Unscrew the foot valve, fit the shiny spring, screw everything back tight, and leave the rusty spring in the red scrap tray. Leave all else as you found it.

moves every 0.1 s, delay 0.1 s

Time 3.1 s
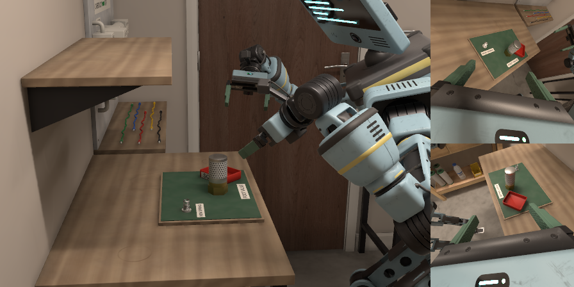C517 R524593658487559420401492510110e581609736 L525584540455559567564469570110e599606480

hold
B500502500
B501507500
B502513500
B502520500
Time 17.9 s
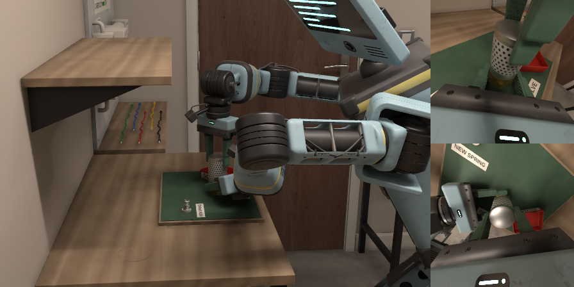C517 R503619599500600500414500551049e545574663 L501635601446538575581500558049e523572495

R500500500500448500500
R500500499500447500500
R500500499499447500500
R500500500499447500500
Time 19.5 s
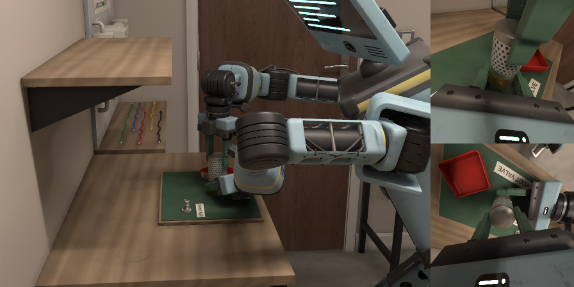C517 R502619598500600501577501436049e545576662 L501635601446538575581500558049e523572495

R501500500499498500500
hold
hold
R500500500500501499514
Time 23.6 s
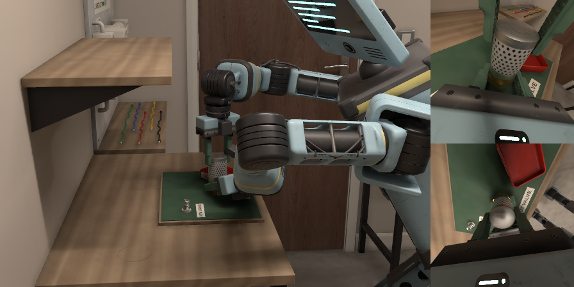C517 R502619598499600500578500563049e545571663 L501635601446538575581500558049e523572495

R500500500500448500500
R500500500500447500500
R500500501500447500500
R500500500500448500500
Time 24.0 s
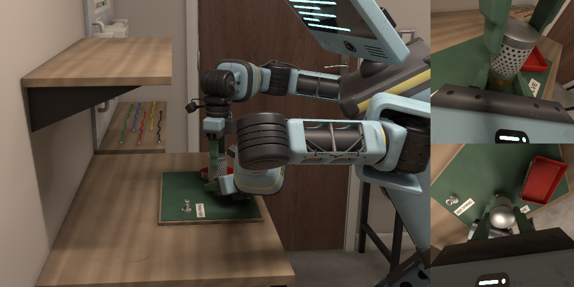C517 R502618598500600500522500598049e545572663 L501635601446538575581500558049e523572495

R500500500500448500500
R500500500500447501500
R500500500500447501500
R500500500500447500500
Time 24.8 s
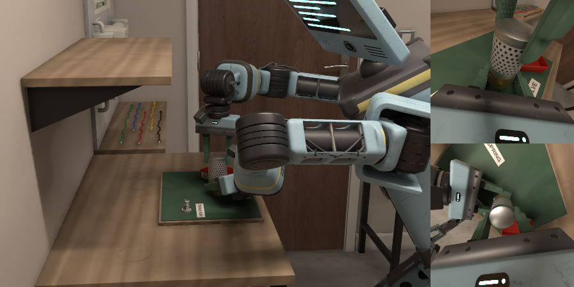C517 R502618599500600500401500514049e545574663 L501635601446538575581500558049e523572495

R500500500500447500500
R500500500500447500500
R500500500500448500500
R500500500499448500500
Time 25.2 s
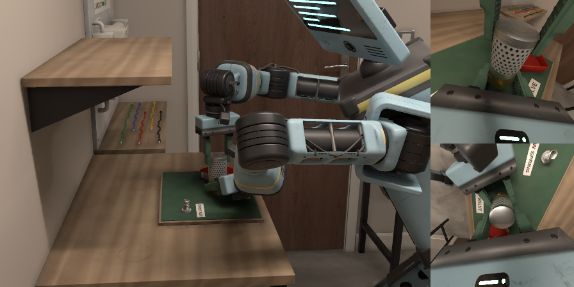C517 R502618598500600501419501441049e545575662 L501635601446538575581500558049e523572495

R501500500499447500500
R501500500499447500500
R501500500500447500500
R500500500500447500500
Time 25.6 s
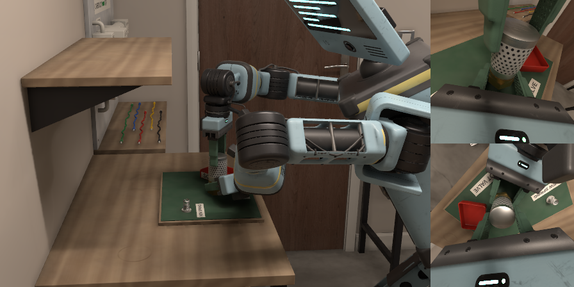C517 R502618598500600500484500401049e545575662 L501635601446538575581501558049e523572496

R500500500500448500500
R500500500499448500500
R501500500499447500500
R501500500500451500500
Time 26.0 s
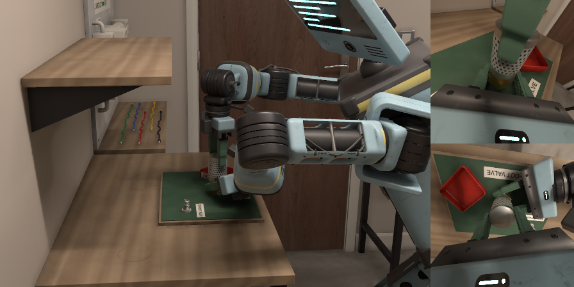C517 R502618598500600500550500413049e545576662 L501635601446538575581500558049e523572496

R501500500500469500500
R500500500500488499500
hold
hold
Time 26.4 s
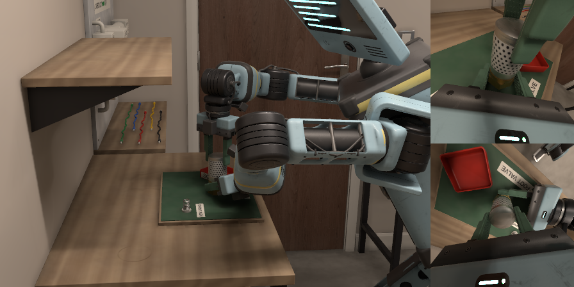C517 R502618598500600501578501438049e545576662 L501635601446538575581500558049e523572495

R501500500499501500514
R501500500499505500500
R500500500500522499500
R500500500500541499500
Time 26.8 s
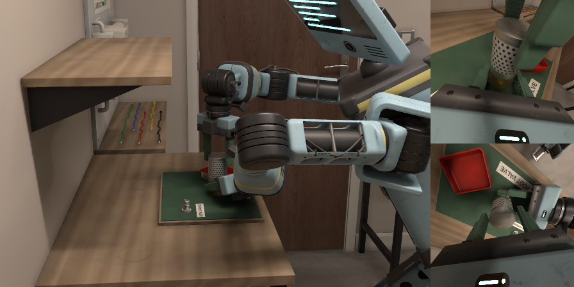C517 R503618598500600500569500427063e545576662 L501635601446538575581500558049e523572495

R500500500500551500500
R500500500500553500500
R500500500500552500500e500496500
R500500500500552500500
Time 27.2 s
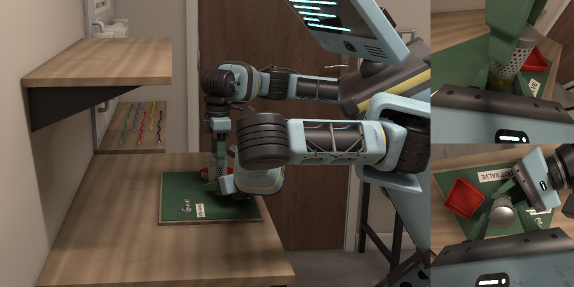C517 R503618598500600500500500400063e545575662 L501635601446538575581500558049e523572495

R500500500500552500500
R500500500499553499500
R500500500499553499500
R500500500500553500500
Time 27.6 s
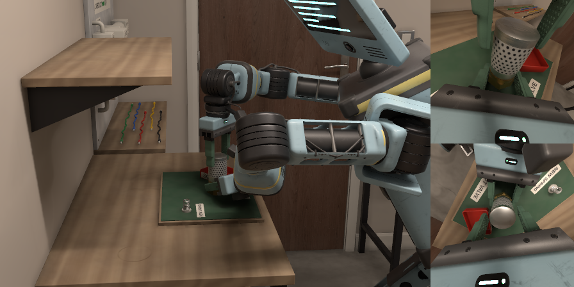C517 R503618599500600500430500429063e545575663 L501635601446538575581500558049e523572495

R500500500501552500500
R500500500500552500500
R500500500500552500500
R500500500500552500500
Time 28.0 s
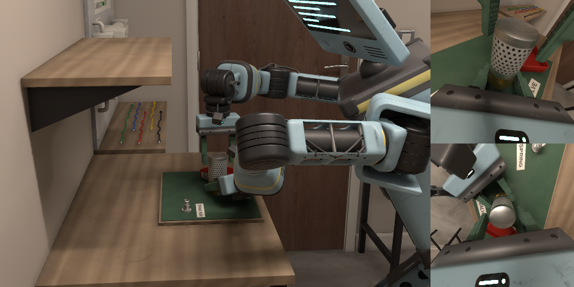C517 R503618599500600500400500497063e545574663 L501635601446538575581500558049e523572495

R500500500500553500500
R500500500500552500500
R500500500500552500500e501495501
R500500499500553500500
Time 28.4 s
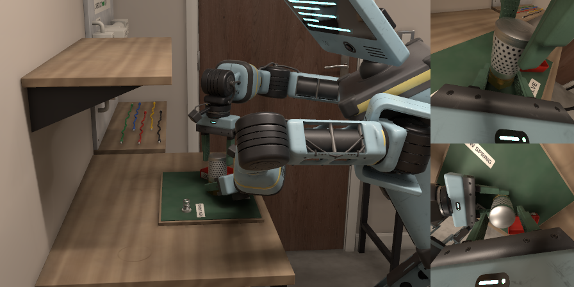C517 R503618599500600500420500560063e545574663 L501635601446538575581500558049e523572495

R500500500499553500500
R500500500499552499500
R500500500500552499500
R500500500500552500500
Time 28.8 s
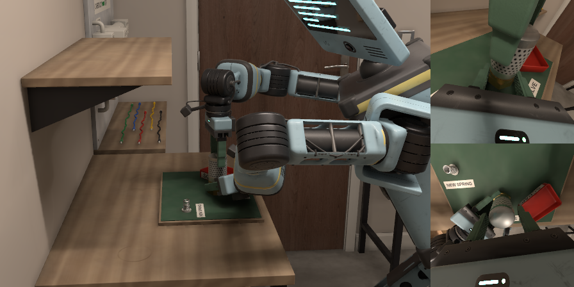C517 R502618599500600499486501599063e545573663 L501635601446538575581500558049e523572495

R500500500500552500500
R500500500500553499500
R500500500500553499500
R500500500500549500460
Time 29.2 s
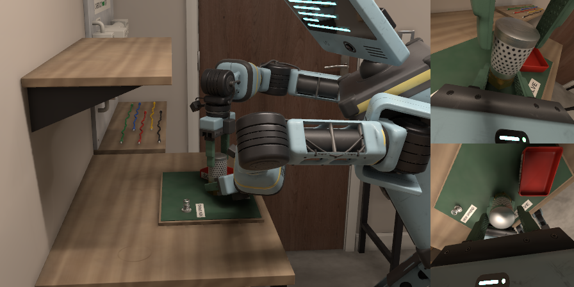C517 R502618598500600500567500575063e545572663 L501635601446538575581500558049e523572495

R500500500500531500460
R500500500500512500460
R500500500500503500460
R500500500500500500490
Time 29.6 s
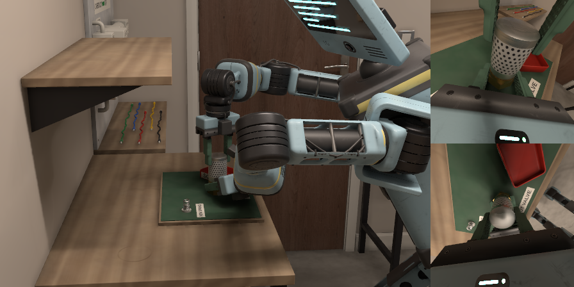C517 R502618598500600500585500553049e545571663 L501635601446538575581500558049e523572495

R500500500500500500490
R500500500500500500490
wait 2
R500500500500477500500
R500500500500454500500
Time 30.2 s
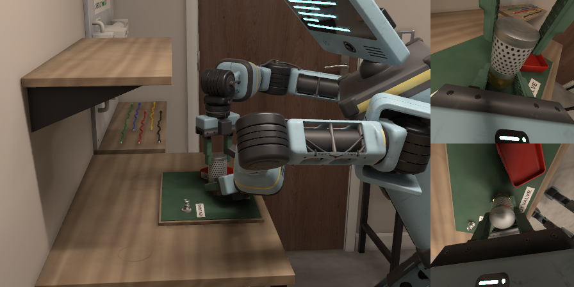C517 R502618598500600500578500563049e545571663 L501635601446538575581500558049e523572495

R500500500500444500500
R500500500500444501500
R500500500500444501500
R500500500500444501500
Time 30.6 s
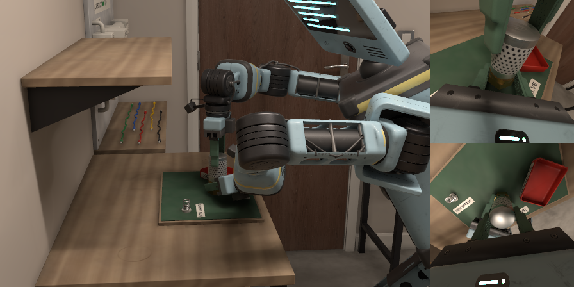C517 R502618598500600500517500599049e545573663 L501635601446538575581500558049e523572495

R500500500500444501500
R500500500500443501500
R500500500500443501500
R500500500500444501500
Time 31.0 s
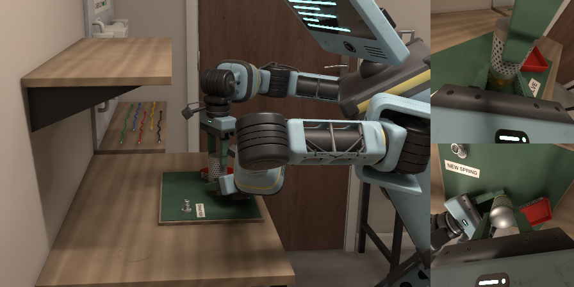C517 R503618598500600500431500572049e545574662 L501635601446538575581500558049e523572495

R500500500500444500500
R500500500499444500500
R500500500499444500500
R500500500499444501500
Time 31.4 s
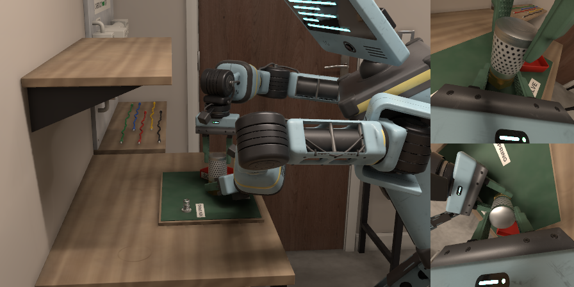C517 R502618599500600500400500498049e545575662 L501635601446538575581500558049e523572495

R500500500499443500500
R500500500499444500500
R500500500499444500500
R501500500499444500500
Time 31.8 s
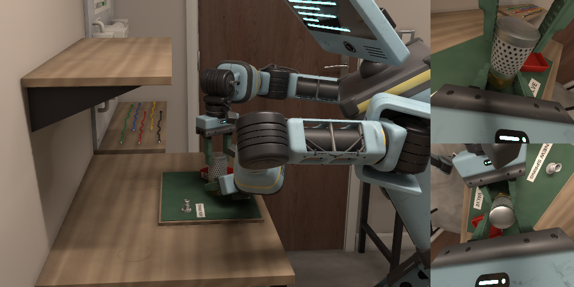C517 R502618599500600500426500432049e545575662 L501635601446538575581500558049e523572496

R501499500500444500500
R501499500500444500500
R500498500500444500500
R500498500500443499500
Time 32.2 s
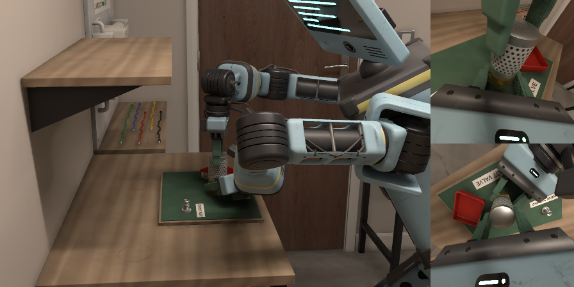C517 R502618598499600500500500400049e545576662 L501635601446538575581500558049e523572495

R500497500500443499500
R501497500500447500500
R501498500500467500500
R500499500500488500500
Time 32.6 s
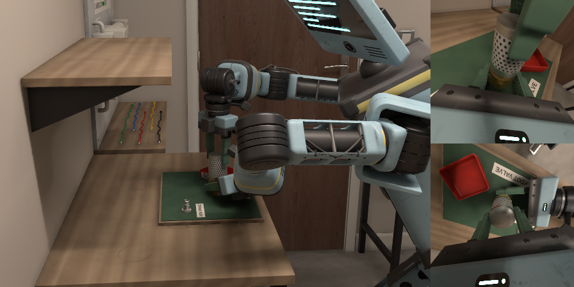C517 R502617599500600500572500430049e545576662 L501635601446538575581500558049e523572495

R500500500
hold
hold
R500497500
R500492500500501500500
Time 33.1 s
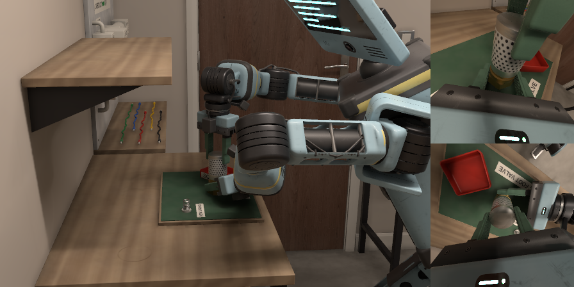C517 R502617598500600500573500432049e545576662 L501635601446538575581500558049e523572495

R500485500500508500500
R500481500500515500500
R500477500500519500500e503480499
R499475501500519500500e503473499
